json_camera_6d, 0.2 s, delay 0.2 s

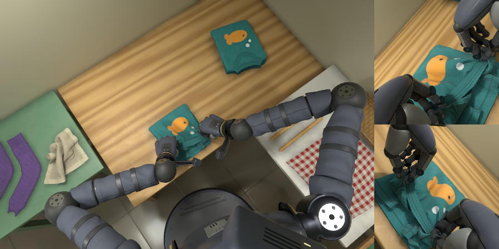R 80 45 1173, 1 35 94, -85 -50 19, 0, tips 15 52 119, 18 62 126, 3 57 124, -13 54 122, -28 56 109. L -50 101 1159, 7 31 95, 10 94 -31, 0, tips 18 -49 120, 28 -58 126, 5 -55 125, -12 -51 122, -28 -53 109. Base. Camera 1990, 0 -26 -96
{"right": {"position": [0.080, 0.045, 1.173], "rotation": [-0.534, 0.795, -0.288, -0.845, -0.498, 0.194], "gripper": 0.000, "thumb": [0.015, 0.052, 0.119], "index": [0.018, 0.062, 0.126], "middle": [0.003, 0.057, 0.124], "ring": [-0.013, 0.054, 0.122], "little": [-0.028, 0.056, 0.109]}, "left": {"position": [-0.050, 0.101, 1.159], "rotation": [0.992, -0.118, -0.038, 0.100, 0.944, -0.314], "gripper": 0.000, "thumb": [0.018, -0.049, 0.120], "index": [0.028, -0.058, 0.126], "middle": [0.005, -0.055, 0.125], "ring": [-0.012, -0.051, 0.122], "little": [-0.028, -0.053, 0.109]}, "base": [0.000, 0.000, 0.000]}

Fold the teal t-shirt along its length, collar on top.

{"right": {"position": [0.046, 0.020, 1.180], "rotation": [-0.485, 0.823, -0.296, -0.875, -0.450, 0.181], "gripper": 0.000, "thumb": [0.020, 0.071, 0.107], "index": [0.020, 0.041, 0.117], "middle": [0.004, 0.049, 0.120], "ring": [-0.013, 0.055, 0.122], "little": [-0.028, 0.056, 0.109]}, "left": {"position": [-0.081, 0.085, 1.163], "rotation": [0.984, -0.177, -0.021, 0.162, 0.936, -0.312], "gripper": 0.000, "thumb": [0.020, -0.072, 0.107], "index": [0.020, -0.038, 0.116], "middle": [0.005, -0.047, 0.120], "ring": [-0.012, -0.051, 0.122], "little": [-0.028, -0.053, 0.109]}, "base": [-0.029, 0.001, -0.061]}
